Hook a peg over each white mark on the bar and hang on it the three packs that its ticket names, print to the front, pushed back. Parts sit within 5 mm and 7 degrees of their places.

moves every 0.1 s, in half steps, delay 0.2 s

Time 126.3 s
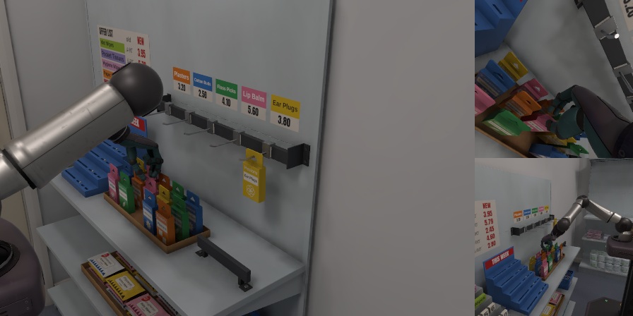C522 R441629536519597483575497566014t515532624i524561625m507562625r490540566l478539559e456547453

Rt500505500i500495500m500496500
hold
Ri500495500m500496500
Rt500504500i500494500m500496500
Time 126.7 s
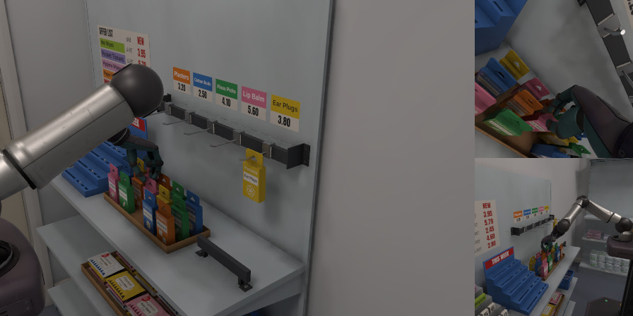C522 R441629536519597483575497566010t515534624i524559626m507560625r490540566l478539559e456548454

Rt500504500i500495500m500496500
Rt500504500i500495500m500496500
R499494497t501500500i500498499m500495500
R499478497t500503499i499497499m500499500e501496494
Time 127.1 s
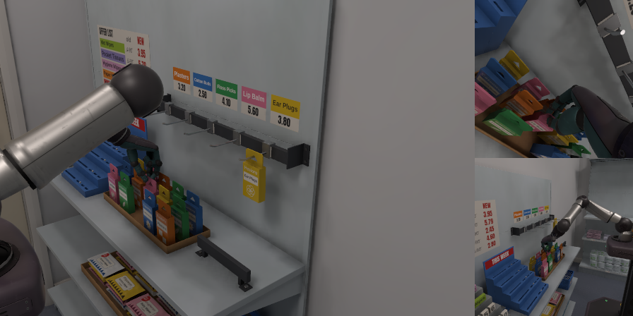C522 R441629536519597483575497566001t515538625i524554626m507555625r490540566l478539559e456548454

R498454495t501508497i499496498m499498498r500500499l501500499e501486487
R493424492t501513495i499495498m499498497r500500497l501500497e495468479
R487402486t501513495i499495498m499496497e488454473
R480384482t501511496i498494498r500500497e482444470
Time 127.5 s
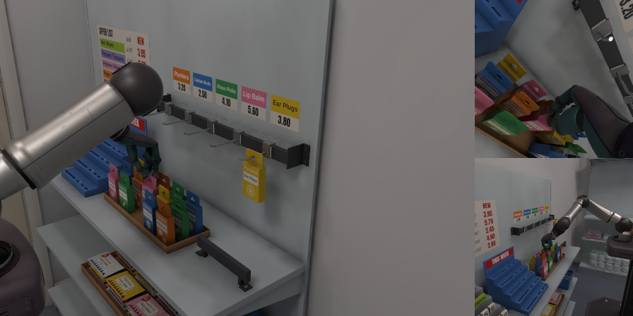C522 R441625535519597483575497566000t515539624i524552625m506554625r490540565l479539559e456547453

R478376474m500495498r500500497l501500497e479440463
R488378464e485442453
R506392448r500500497e494448437
R537422429500502500500r500500497l500500498e509456414
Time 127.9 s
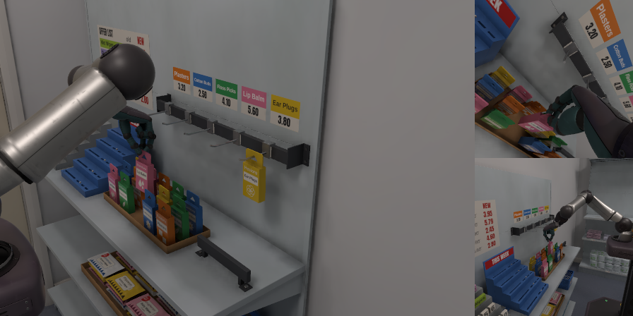C522 R438605532520597483575496566000t514540624i524552626m506554625r491540561l479539555e454538447

R564448409e520466392
R581468398e525476379
R586474394498502499500r499501498l500501499e525484372
R587478392e519492371
